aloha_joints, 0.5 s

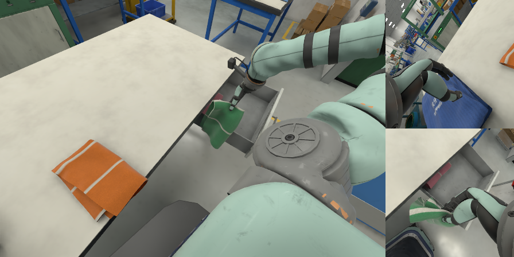R joints 59 130 -81 131 107 -56 113, 295 -458 889, -3 51 -86, 23 -83 -51, 3, tips 8 26 105, 21 40 105, 7 44 107. L joints 51 74 -18 139 105 -119 105, 430 239 1003, 0 0 -100, -100 0 0, 40, tips 13 -13 104, 18 -65 105, 3 -66 105. Torso joints 199. Base. Head -43 49. Camera 140 -54 1306, 34 -45 -83, -67 -73 12
[0.894, 1.293, -0.319, 2.425, 1.825, -2.070, 1.831, 0.50, 0.013, -0.013, 0.104, 0.018, -0.065, 0.105, 0.003, -0.066, 0.105, 1.031, 2.261, -1.411, 2.288, 1.863, -0.981, 1.977, 0.04, 0.008, 0.026, 0.105, 0.021, 0.040, 0.105, 0.007, 0.044, 0.107, 0.199, 0.000, 0.000, 0.000, -0.751, 0.851]

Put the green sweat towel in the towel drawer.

[0.894, 1.293, -0.319, 2.426, 1.825, -2.070, 1.831, 0.50, 0.013, -0.013, 0.105, 0.018, -0.066, 0.106, 0.003, -0.066, 0.105, 0.991, 2.164, -1.486, 2.114, 1.837, -0.873, 1.839, 0.00, 0.015, 0.051, 0.096, 0.016, 0.029, 0.099, 0.004, 0.033, 0.102, 0.199, 0.000, 0.000, 0.000, -0.749, 0.851]
